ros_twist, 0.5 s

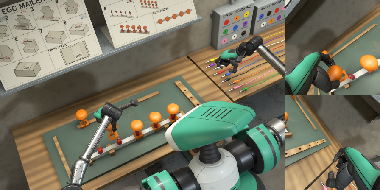R 531 -396 182, 1 2 -100, 90 43 1, 18, tips 17 24 107, 17 70 108, 6 44 74, -10 40 66, -21 39 59. L 504 226 196, 1 1 -100, -100 -1 -1, 44, tips 15 -17 124, 24 -75 125, 7 -77 125, -10 -43 56, -22 -42 51. Base. Camera -423 447 1306, 65 -27 -71, -46 -88 -9

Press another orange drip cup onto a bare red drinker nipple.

right_twist: {linear: {x: 0.000, y: 0.000, z: 0.000}, angular: {x: 0.00, y: 0.00, z: 0.00}}
right_gripper: {position: 0.018}
right_thumb: {thumb_x: 0.000, thumb_y: 0.000, thumb_z: 0.000}
right_index: {index_x: 0.000, index_y: 0.000, index_z: 0.000}
right_middle: {middle_x: 0.000, middle_y: 0.000, middle_z: 0.000}
right_ring: {ring_x: 0.000, ring_y: 0.000, ring_z: 0.000}
right_little: {little_x: 0.000, little_y: 0.000, little_z: 0.000}
left_twist: {linear: {x: -0.001, y: -0.016, z: -0.010}, angular: {x: 0.00, y: 0.04, z: 0.00}}
left_gripper: {position: 0.029}
left_thumb: {thumb_x: 0.000, thumb_y: 0.000, thumb_z: 0.000}
left_index: {index_x: 0.000, index_y: 0.000, index_z: 0.000}
left_middle: {middle_x: 0.000, middle_y: 0.000, middle_z: 0.000}
left_ring: {ring_x: 0.000, ring_y: 0.000, ring_z: 0.000}
left_little: {little_x: 0.000, little_y: 0.000, little_z: 0.000}
cmd_vel: {linear: {x: 0.000, y: 0.000}, angular: {z: 0.000}}
